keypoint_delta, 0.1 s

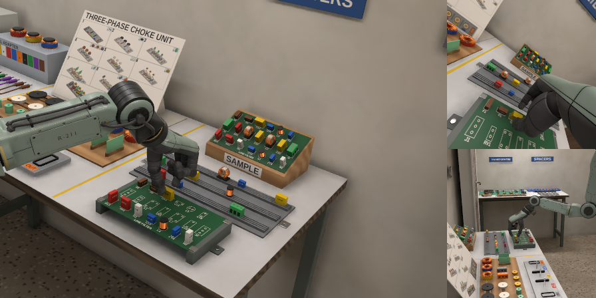R -54 563 929, 4 100 3, 65 -5 76, 11, tips 19 34 149, 21 78 150, 8 52 83, -13 49 76. Base. Camera 628, 5 45 89, 99 -12 0

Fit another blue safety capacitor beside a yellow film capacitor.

R505487521504500503498500496t500500500i500500500m500499504r500500503 B500500500
